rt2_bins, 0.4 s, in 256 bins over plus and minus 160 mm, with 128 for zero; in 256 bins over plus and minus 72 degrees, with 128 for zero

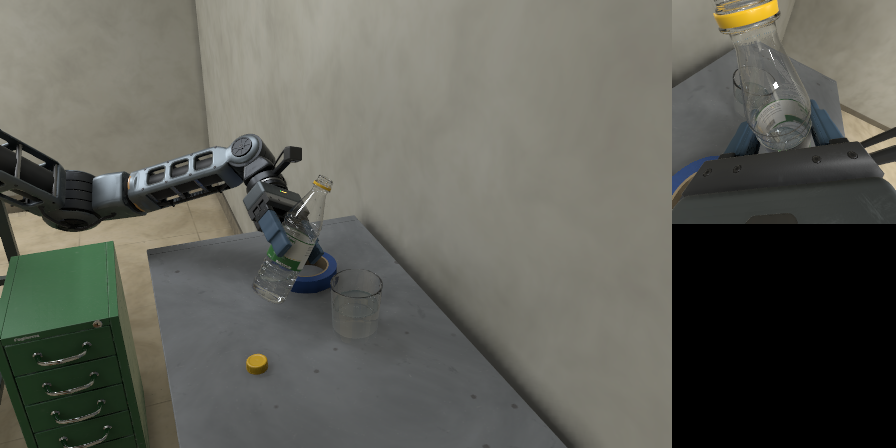R 587 -479 120, -59 -72 -36, -77 38 51, 63. Camera -74 -826 560, 81 35 -47, 40 -92 1

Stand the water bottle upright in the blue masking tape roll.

0 166 137 136 113 104 136 95
